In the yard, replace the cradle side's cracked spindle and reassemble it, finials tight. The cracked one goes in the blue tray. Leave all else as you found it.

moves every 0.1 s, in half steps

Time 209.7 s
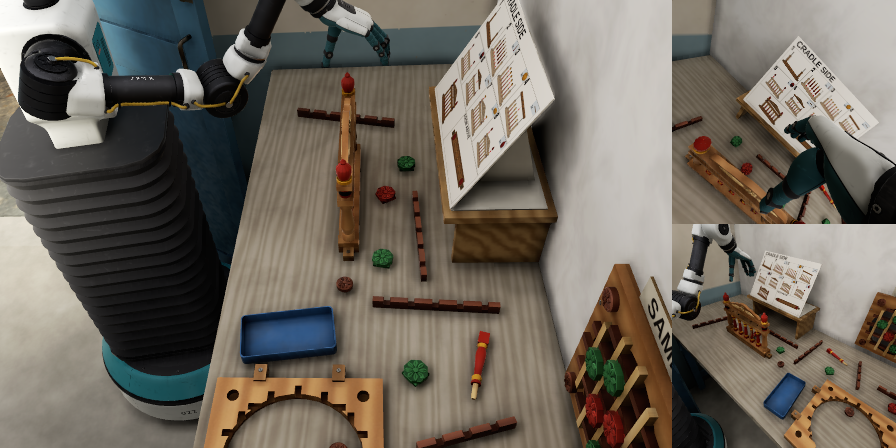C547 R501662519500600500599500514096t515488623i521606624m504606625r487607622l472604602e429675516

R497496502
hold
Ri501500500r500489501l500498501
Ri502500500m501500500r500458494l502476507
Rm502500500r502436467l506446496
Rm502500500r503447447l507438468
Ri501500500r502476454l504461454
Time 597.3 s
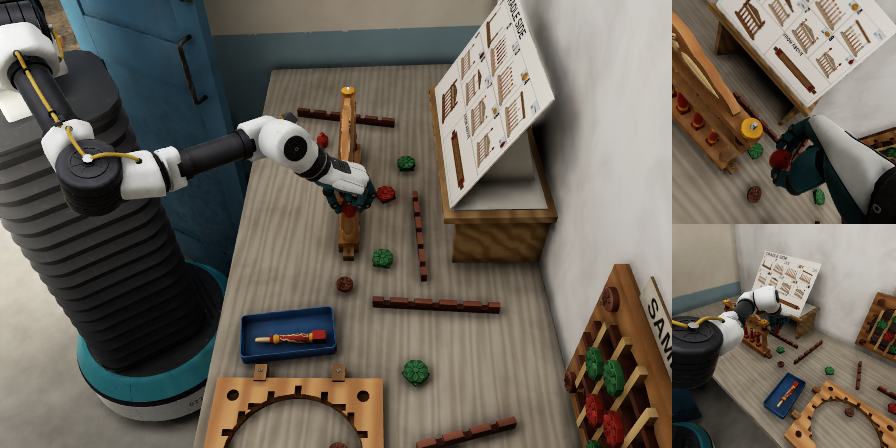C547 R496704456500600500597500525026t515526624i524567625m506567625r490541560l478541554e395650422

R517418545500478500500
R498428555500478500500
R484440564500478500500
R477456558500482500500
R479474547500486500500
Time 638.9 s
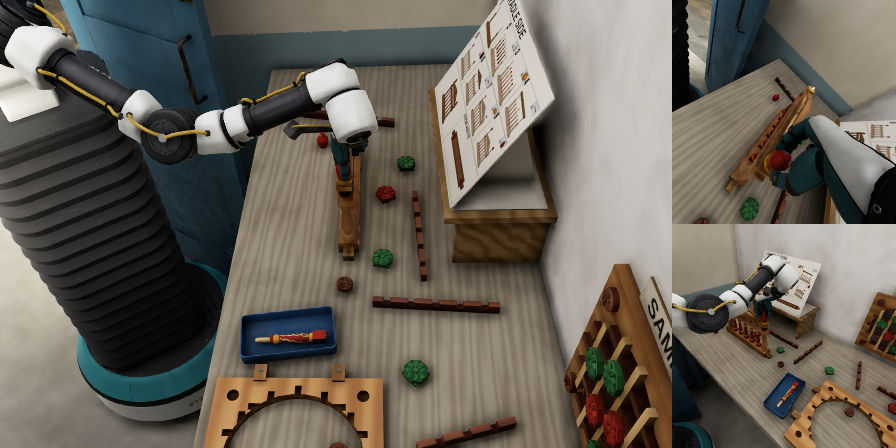C547 R493696473500600499497501600027t515523624i524565626m506565626r490540566l479539559e420657455

R496496498499582498500t500506499i500497499m500499499
R494496499502586499500t501510498i499494498m500496498r500500498l500501498
R496496501502586499500t501512498i499493498m500493498r500500497l501500497
R498496501502584499500i498493498l501501497
R498496501502582499500t502509498r500500497l501501498
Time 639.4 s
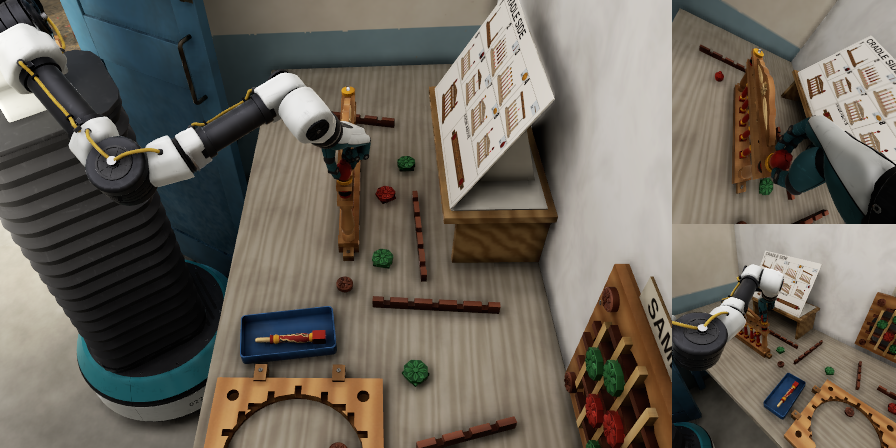C547 R493696472499600500566501575025t514526624i524565626m507567626r490540563l479540556e404656432

R497496502500580497500r500500497l501500498
R497496502500580497500l500500498
R498496501500582497500m499492497r500500497l500500498
R497496500500588500500
R497496500500596500500r500501497l500501498
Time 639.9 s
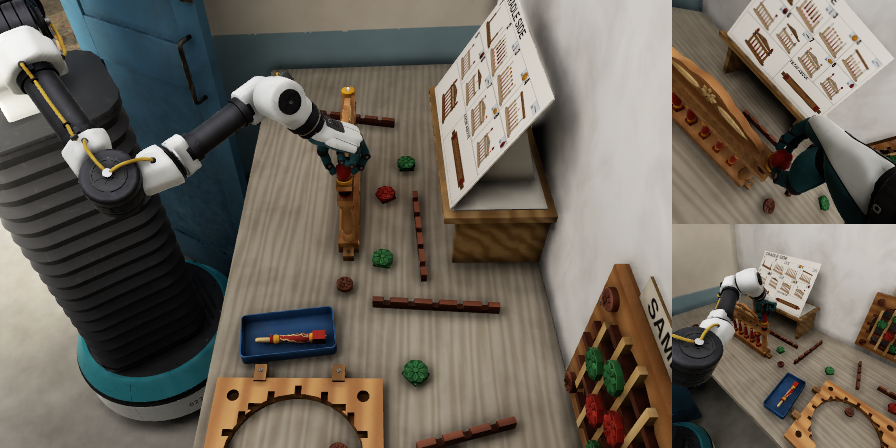C547 R493696473500600501599500512024t515527624i524566626m506567626r490540559l479540554e398661431

R497496500499600498500
R497496500497604500500
R496496498498606501500i499492498m500493498r499501499l500501498
R496496498498606501500
R494496499498604501500
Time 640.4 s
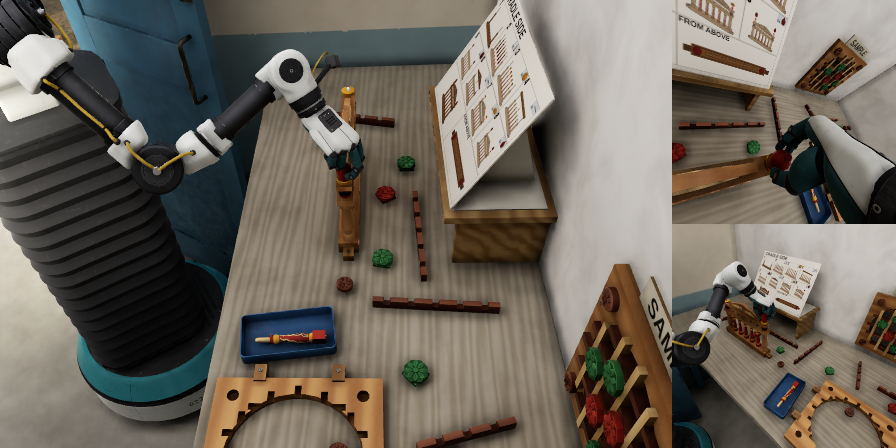C547 R494696472500600501570501429024t516526624i524565626m506566625r490541557l478542551e404682463

R494496499497604502500t499509498r500501499
R493496501497582502500
R494494502496544501500
hold
hold
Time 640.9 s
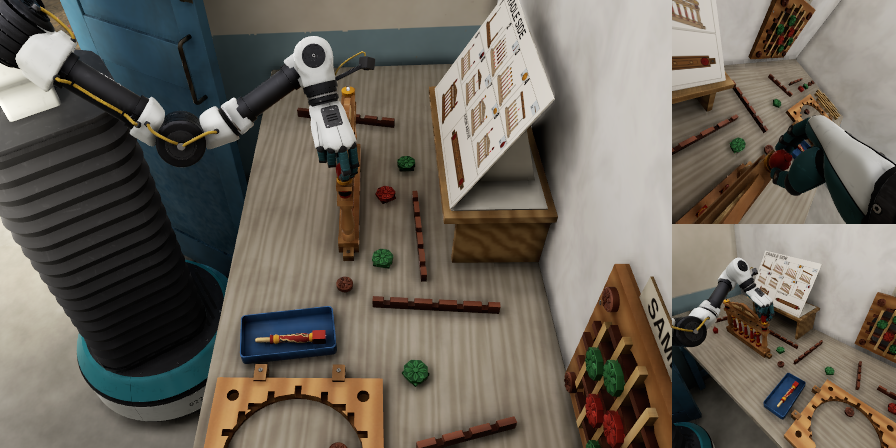C547 R494696472500600500531500405024t516526624i524565626m506566626r490542556l478542551e412679481

R493496501500480500500t499507498i499495498m500496498r500501500
R493496501500458500500t500502500i500498500m500499500
R493496501500426500500t500499500i500501500m500501500r500499500
R496496501500398500500t499497500i500503500m500503500r500499500
R497496500500384500500t499497500m500503500
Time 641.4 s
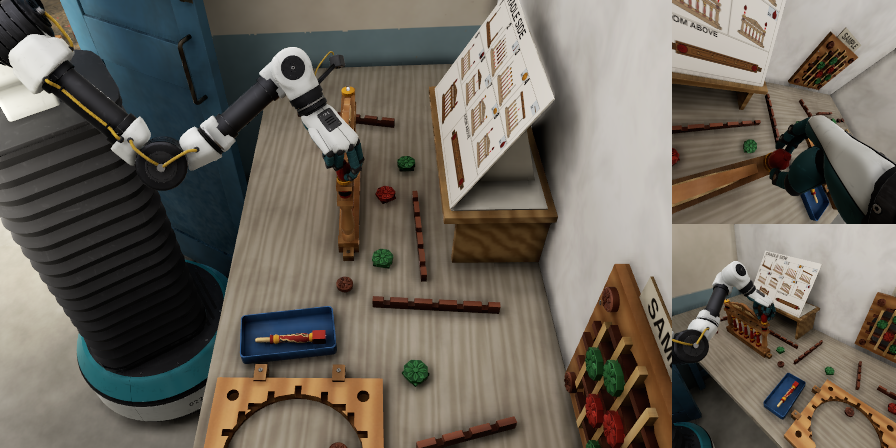C547 R493696472500600500578500437029t516524624i525568626m506568625r490542556l478542551e405682467

R498496501500382500500
R497496505500382500500t499500500
R495494507501384502500i500503500m500501500r500499502l500499502
R495494507503396500500r500500503l500499503
R498494507503408500500t500501500i499502500
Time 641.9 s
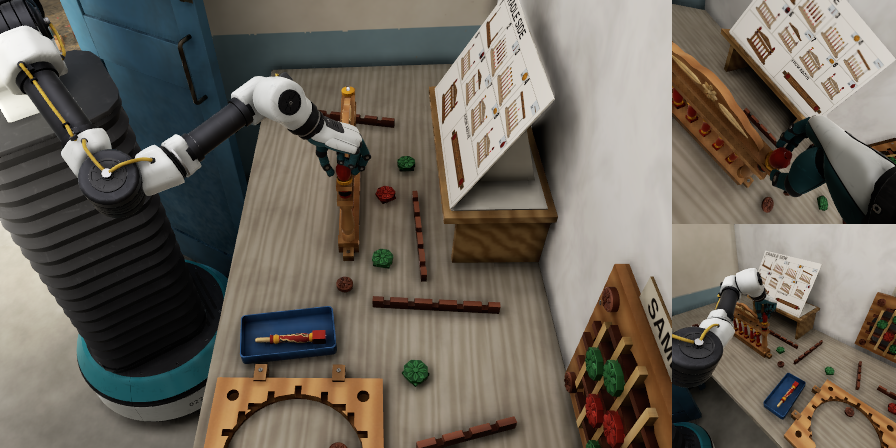C547 R493696472499600499596501529032t515523624i525571626m506570626r490541558l478541553e398661431

R499494506502416499500i499500500r500500502
R500494503502420499500
R500494500502420499500
R500496500502420499500r500499502l500500501
R500496503500416500500r500500502l500500502
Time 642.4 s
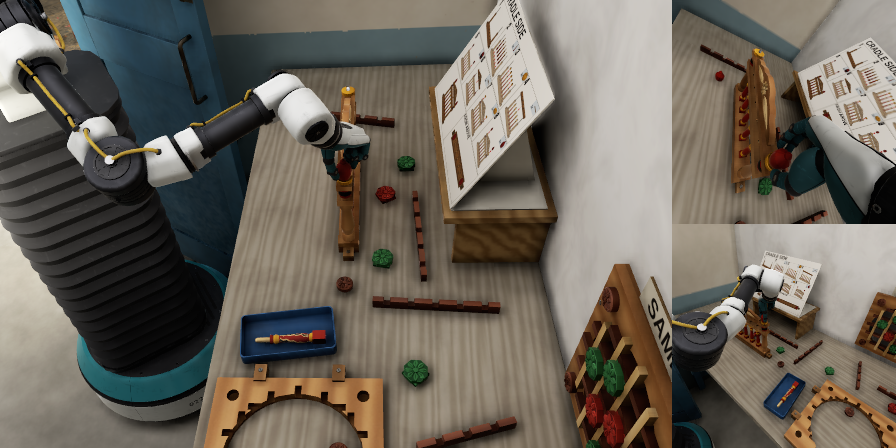C547 R493696472500600500554500584032t515524624i524571626m506570626r490541561l478541554e403655431

R498498504500414500500i500499500r500499503
R498496504501414502500m501500500
R497496502500420500500r500499503l500500502
R497496502498424501500
R495496504498438501500r500500502
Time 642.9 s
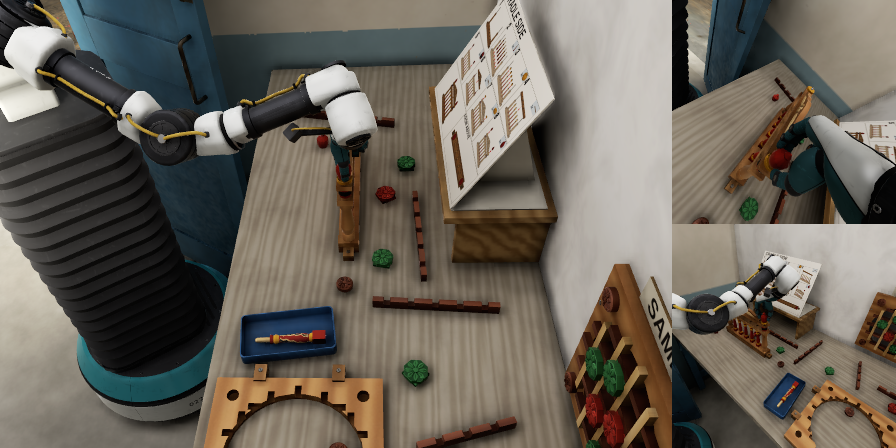C547 R493696472500600501491499600031t515524624i524570626m507570626r490540564l478541557e420656455

R494494505498464501500r500501502l501498503
R493496501
Rl501499502
hold
Rt500502500
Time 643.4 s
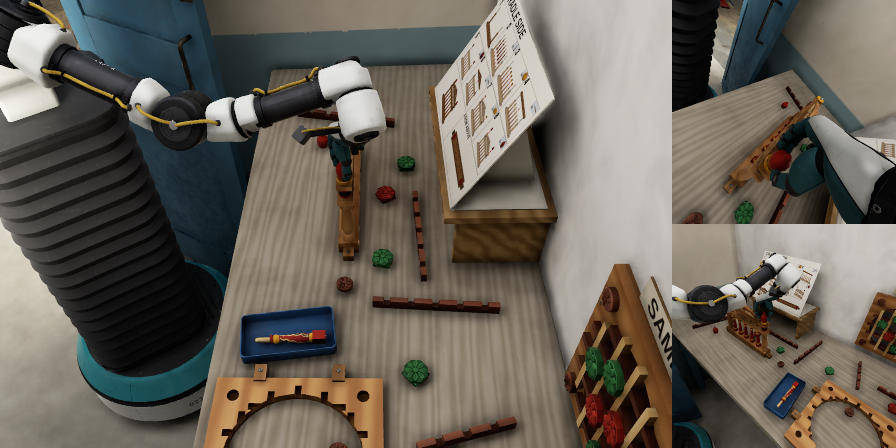C547 R493696473500600500475500597032t515523624i524570626m507570626r490541566l479539560e425653462

hold
Rt500501500i500494500m500494500
R496496501500502500500
R496496501500510500500i500493500m500494500
R494496499499524498500i500498500
R496496498499542498500t500506499i500497499m500498499r500500499
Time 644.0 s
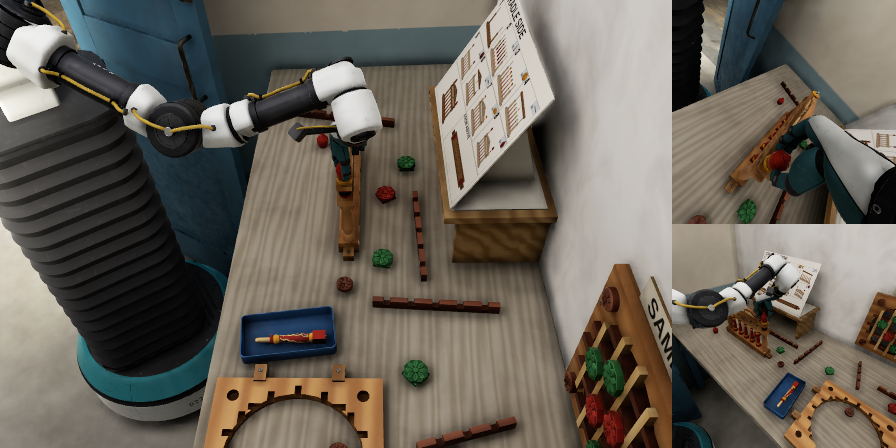C547 R493696473500600499486501599027t515523625i524565626m507566626r490541566l479539560e423655459

R496496498500564500500t501510498i499495498m499496498r500500497l500500498
R496496498502580499500t501513497i499493498m499494497
R494496499502586499500r500500497l501500497
R496496501502588499500t502510498r500500497
R496496501502584499500m500493497l501501497
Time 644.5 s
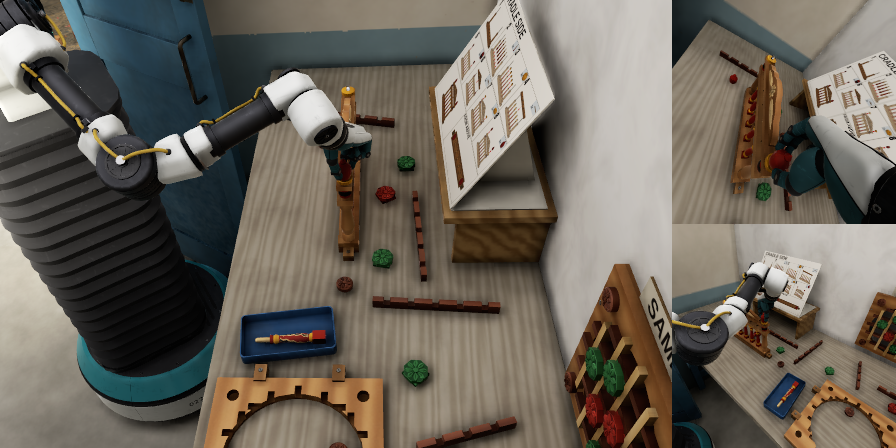C547 R493696472499600500554500584024t514526624i524565626m506566625r490541562l479539556e406657435

R496496501499582498500t503509498r500500497
R495496504500580500500l500500498
R495496504502580499500t504509498i498492497r499500497l500500498
R495496504500582497500
R496496501499588498500r500501497l500500498
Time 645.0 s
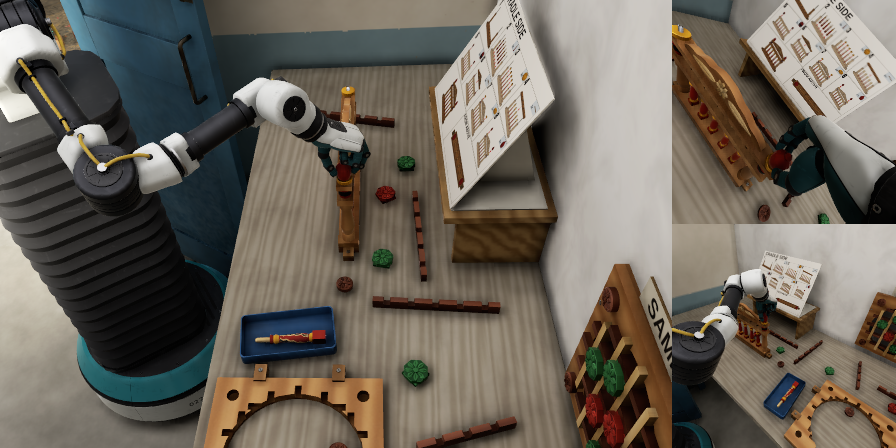C547 R493696472500600500596500528024t514526624i524565625m506566625r490540558l479540553e398657428

R496496501500594500500
R496496501500600500500l500501498
R496496501499604498500
R496494501497604500500t501509498m500493498r499501499
R496494501498604501500
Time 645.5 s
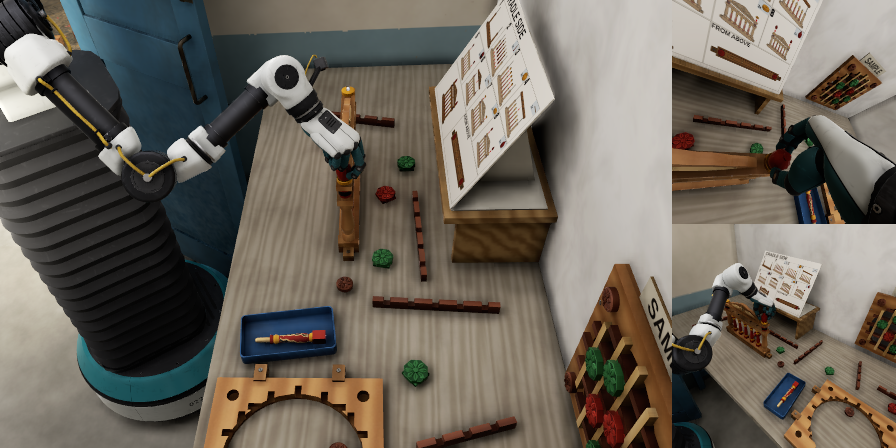C547 R493696472500600501582500443024t516526624i524566625m506566625r490542556l478541551e402680456

R496496501498604501500
R496496501498604501500
R494494502497582502500
R495494504497542500500
hold
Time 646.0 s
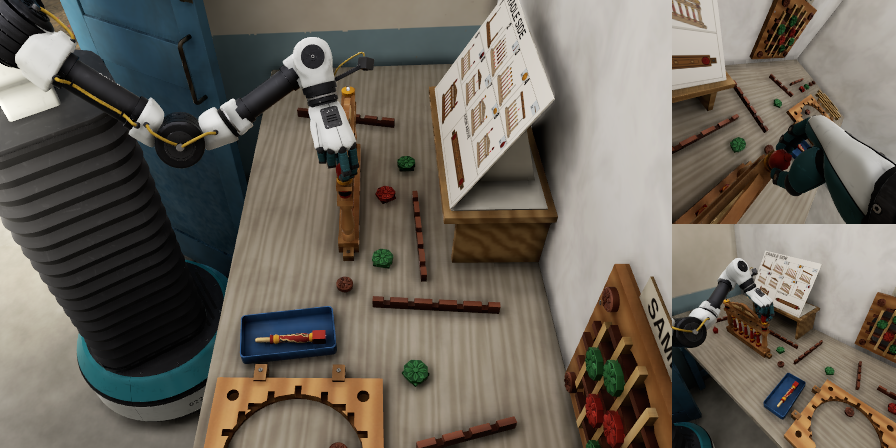C547 R493696472500600500532500405024t515526624i524565625m506565625r490542556l478541551e412679480

R494494502500502500500
hold
hold
R495494504498480501500t500507499i499494499m500496499r500501500l500501500
R497494502498458501500t500502500i500498500m500498500l500501500
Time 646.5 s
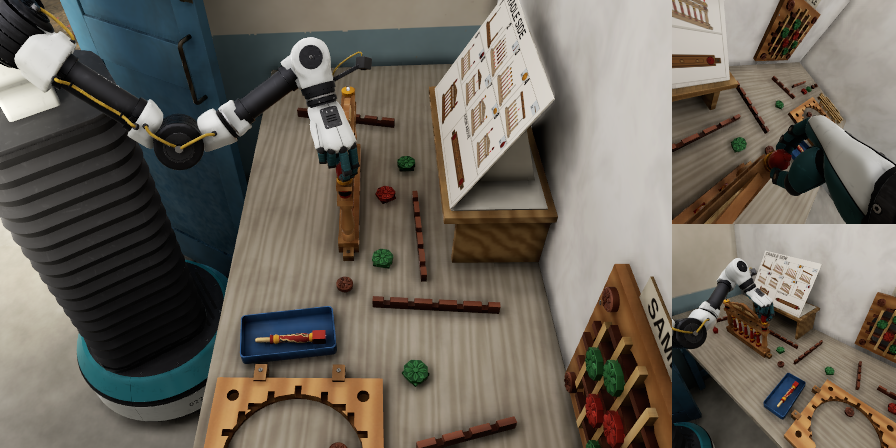C547 R493696472500600500540500408025t516526624i524566626m506566626r490542556l478542551e411679480

R496496501500426500500t500499500i500501500m500501500r500499500l500499500
R496496501502400499500t500497500i500502500m500503500r500499500l500499500
R496496501500386500500
R497496502500384500500
R498496504500384500500t500501500
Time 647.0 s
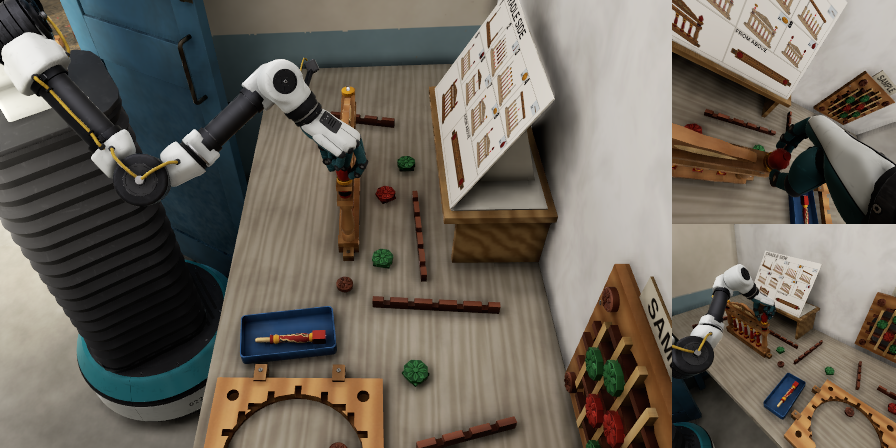C547 R493697472500600499597500475031t516523624i524569626m506569626r490541556l478541551e401678451

R497496505503386500500i500500499
R497494505503398500500
R498494504503412500500
R500494503503420500500m500498499
R500496500503422500500i500499500
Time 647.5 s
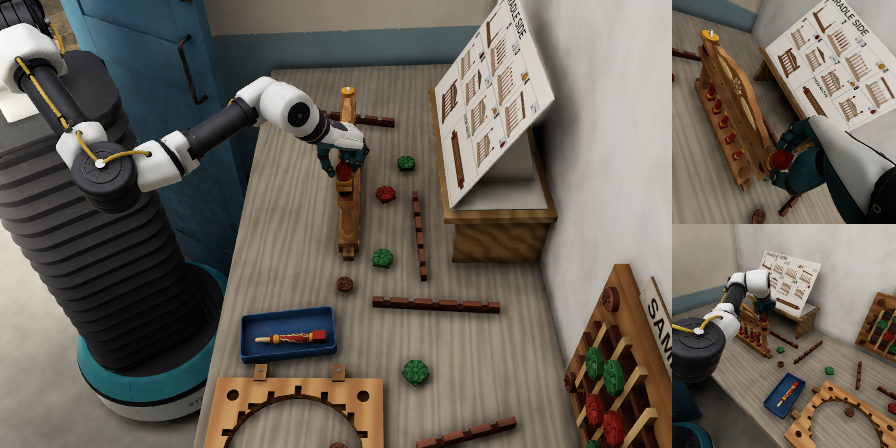C547 R493696473499600499583501556030t516524624i524569625m506570626r490541556l478541551e399655427

R500494500502424499500
R500496500502422499500
R500496500500416500500m500498499
R498498501500412500500
R497498502500414500500
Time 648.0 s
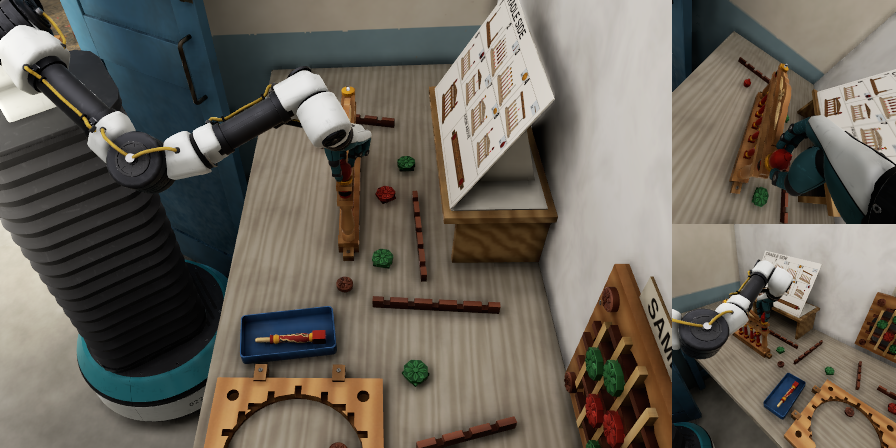C547 R493696472500600500525500597029t516524624i524568625m506568625r490541556l478541551e409658440

R497496502500420500500
R497496502498424501500
R494496502498438501500m500499500
R492494503498464501500m500500501
Rm500501501
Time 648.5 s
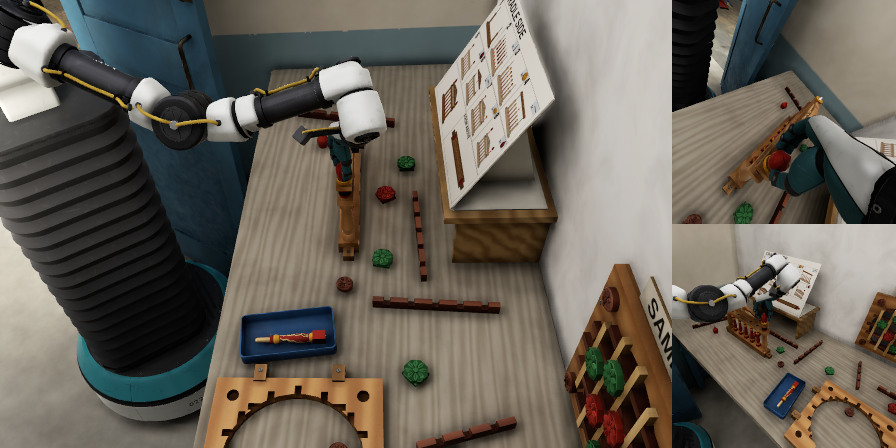C547 R493696473500600501475499597030t516523624i524568625m506567625r490541556l478541551e425653462

hold
Rt499502499
hold
hold
R494496502500502500500t499499500i500496500m500494499r500499510l501498509
R494496502500506500500m500494500
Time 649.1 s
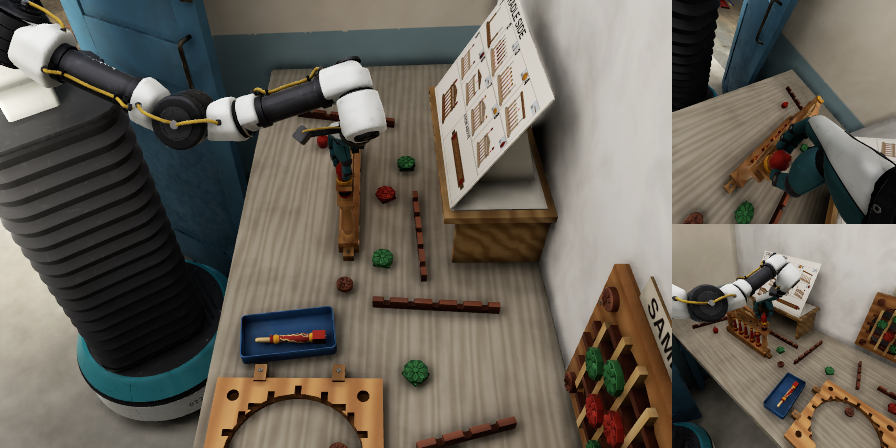C547 R493696473500600500475500597029t516523624i524568625m506567625r490541558l478540552e425653462

R496496501499520498500t499499501l501499507
R496496498499536498500i500496500m500501500
R495498497499558498500i500498500
R495496497500576500500t500505499m500496498
R496496498502586499500t501509498i499497499m500493498r500500497l500501498
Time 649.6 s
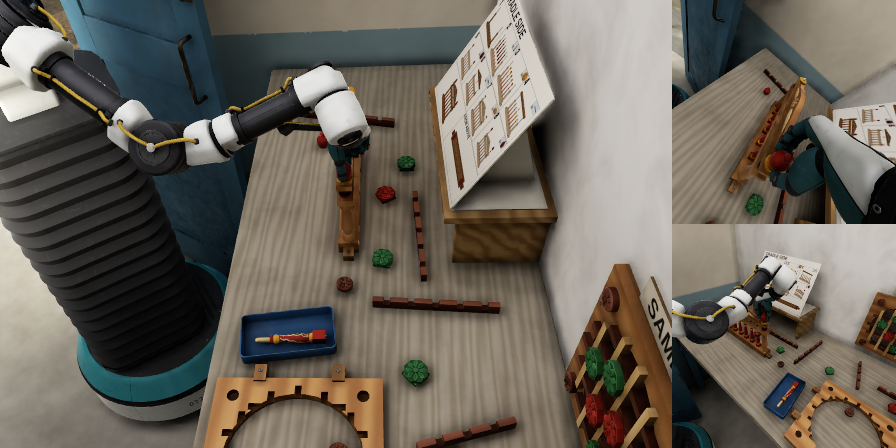C547 R493696473500600499514501599028t515523625i524565626m506567626r490540566l479539560e414659447

R497496500502586499500t501512497i498495498m500490497l501500497
R497496500502584499500t501509498r500500497l501500497
R497496500502582499500r500500497l501501498
R496496501500580497500r500500497l501500498
R497496502500564497500l500500498
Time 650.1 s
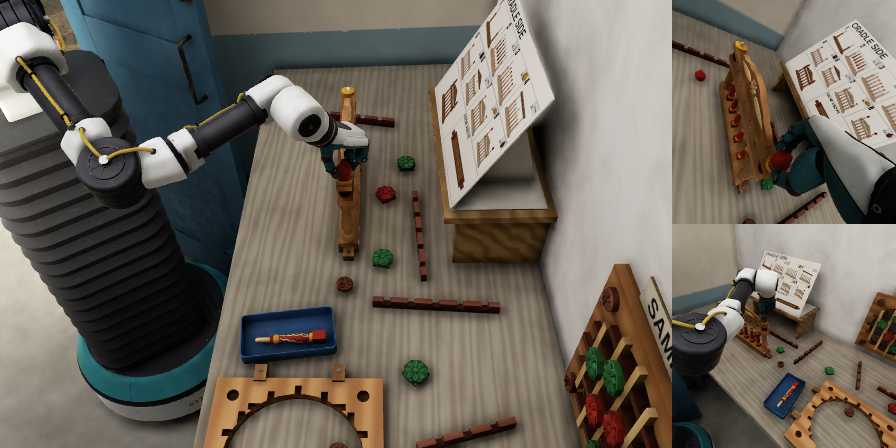C547 R493696473500600500577500564025t515526624i523565625m506566626r490541562l479540556e400653428

R497494502502536499500r500500497l500500498
R496494501500512500500
Rr500501497l500501498
R496496501
hold
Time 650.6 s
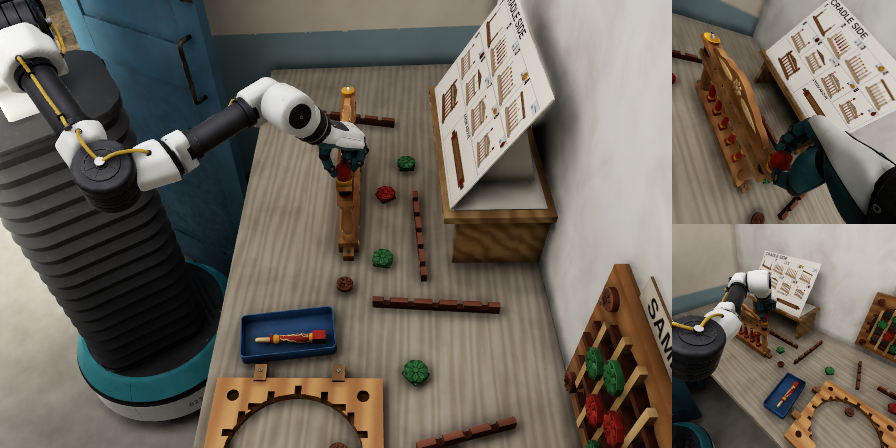C547 R493696473500600500586500551025t514525624i523564625m506566626r490541558l479540553e399654427

R496496501500498500500t502507499i500496499m500492497r500501499l500500499
R496496501500482500500t501502500i500499500m500497499r499500500
R494496499500464500500t500499500i500501500m500501500r500500501l500500501
R494496499498446501500t500497500i500503500m500503500l500500501
R496496498498430501500t499497500i500503500m500503500
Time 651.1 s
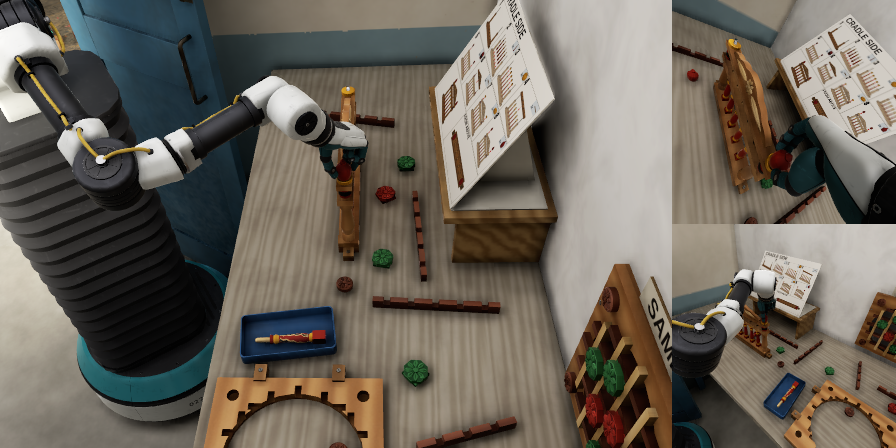C547 R493696472500600500572500569028t515524624i524567625m506569626r490541558l478541553e401654428

R497498502500438500500t500498500
R498496504502466499500t500501500
Rt500501500i500502500m500503500r500499502l500500501
Rm500502499r500500503l500500503
Rr500500503
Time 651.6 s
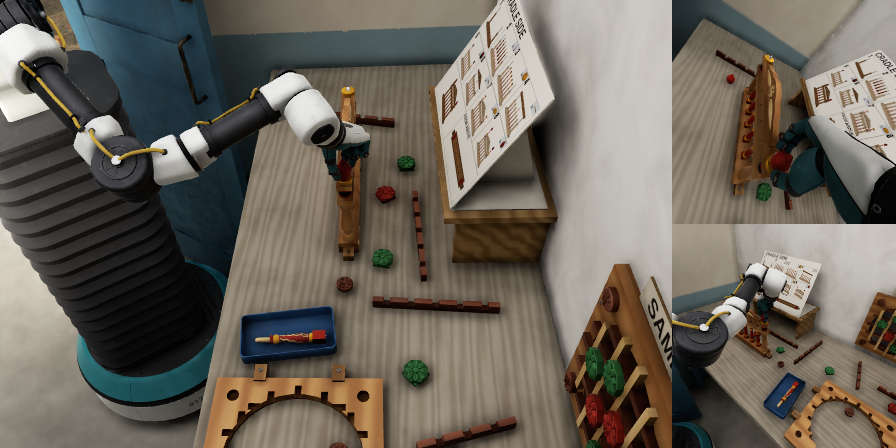C547 R493696473500600500550500587032t514523624i524570625m506572626r490541560l478540554e405656434

Rr500500503
Rt501499500r500499503l500500502
Ri500501500m500499500r500499503
R500498500
Rr500500502l501499503
